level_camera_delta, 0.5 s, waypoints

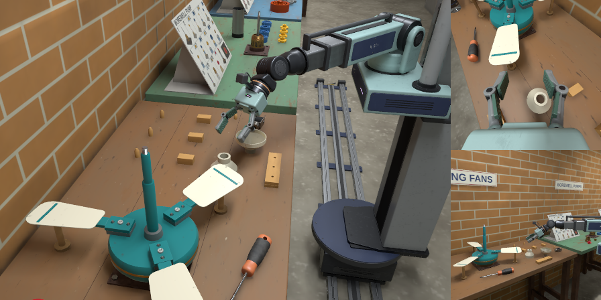R 25 566 965, -52 56 -65, -78 0 62, 64. Base. Camera 1601, 1 54 84, 100 -2 0

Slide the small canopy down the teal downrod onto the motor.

R500500499500500500500 B498427500
